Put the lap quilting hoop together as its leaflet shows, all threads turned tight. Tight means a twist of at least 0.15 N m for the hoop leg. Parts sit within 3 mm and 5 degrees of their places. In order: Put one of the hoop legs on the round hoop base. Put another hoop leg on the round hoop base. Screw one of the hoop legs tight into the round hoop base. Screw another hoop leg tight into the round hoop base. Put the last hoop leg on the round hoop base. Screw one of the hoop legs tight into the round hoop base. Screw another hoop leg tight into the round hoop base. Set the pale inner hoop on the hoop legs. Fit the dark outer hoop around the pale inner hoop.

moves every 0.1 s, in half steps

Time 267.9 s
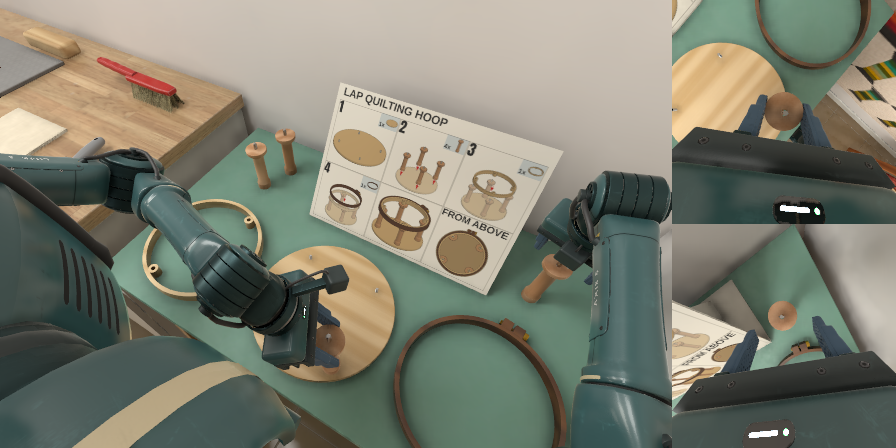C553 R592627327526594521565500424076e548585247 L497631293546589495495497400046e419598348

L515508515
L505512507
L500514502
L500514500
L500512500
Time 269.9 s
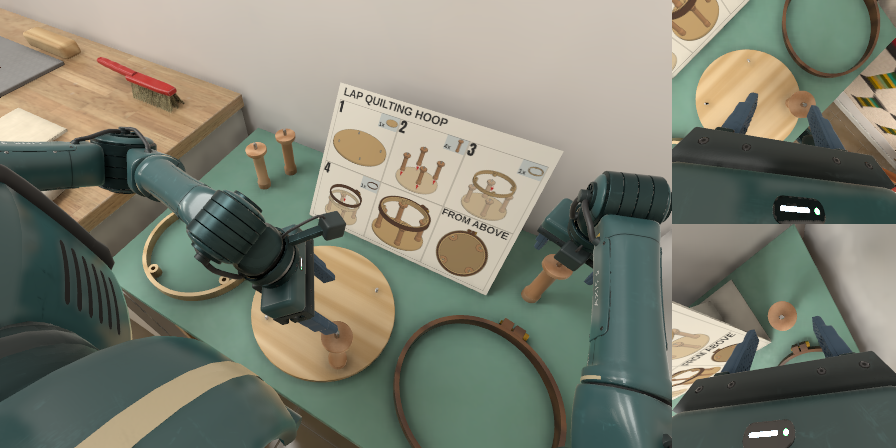C553 R592627327526594521565500424076e548585247 L494620307545589500504497400070e417594354

L453498606499474504500
L454506610499472504500
L452506611501472504500
L451506609501474506500
L451508609499474506500
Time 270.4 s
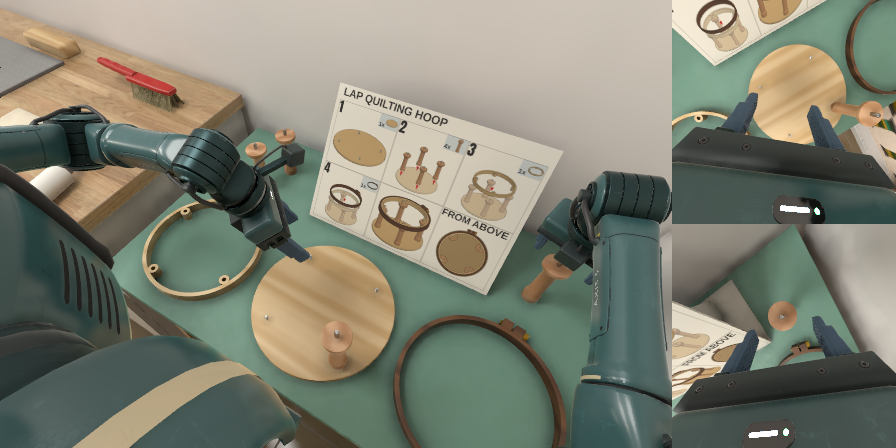C553 R592627327526594521565500424076e548585247 L481622337539592510530497405070e397592365

L452508611499472504500
L449506609499472504500
L451506609499474504500
L451506609499474504500
L451506607499472504500
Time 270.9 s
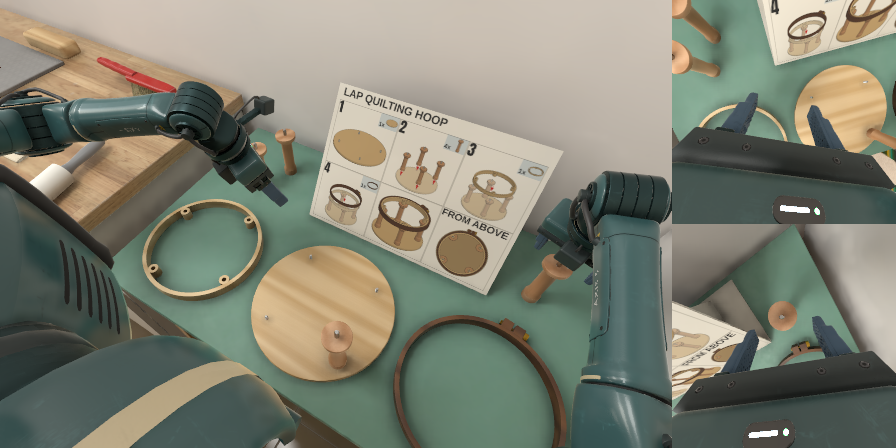C553 R592627327526594521565500424076e548585247 L468625367532593517553498415070e378588369

L449506607499472504500
L449506607499474504500
L449504607498474502500
L452506603498474502500
L458504591500476502500
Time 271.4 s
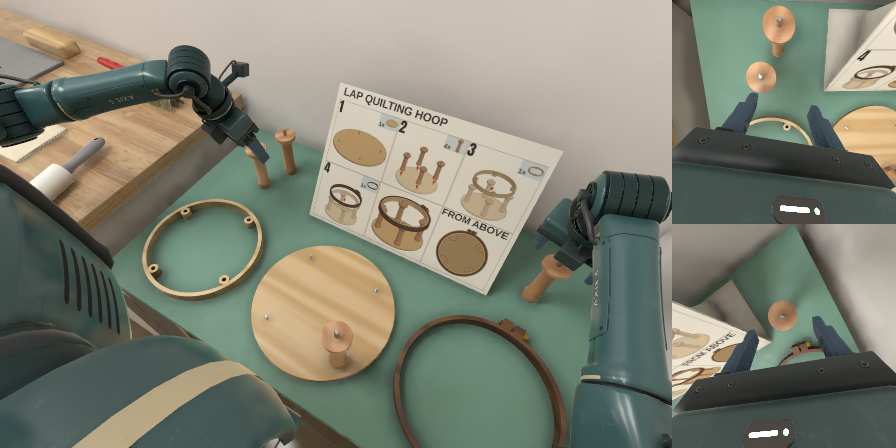C553 R592627327526594521565500424076e548585247 L454627396523595522573498431070e368583370

L468502569500482502500
L481502540500490502500
L491502516
L498500502
L500500500500500500500
hold
